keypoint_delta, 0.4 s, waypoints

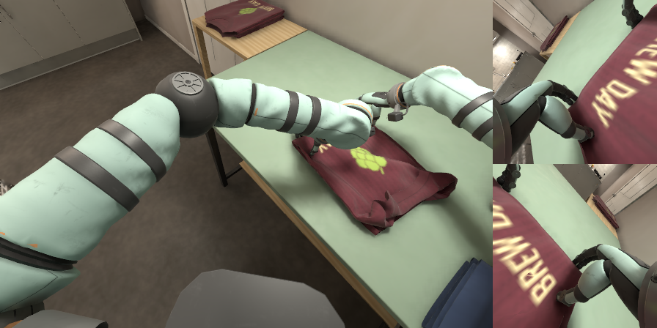R 336 457 442, 0 100 0, -47 0 88, 56, tips 12 5 104, 18 74 106, 3 74 105. L 157 457 353, -1 100 0, 34 0 -94, 57, tips 12 -4 104, 18 -74 105, 3 -74 105. Base. Camera 477, -3 85 53, 100 3 0

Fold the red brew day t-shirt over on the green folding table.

R498501505502500497498500505t502499500i500500500m500500500 L498502504498500504501500495t500499500i500500500m500500500 B500500500
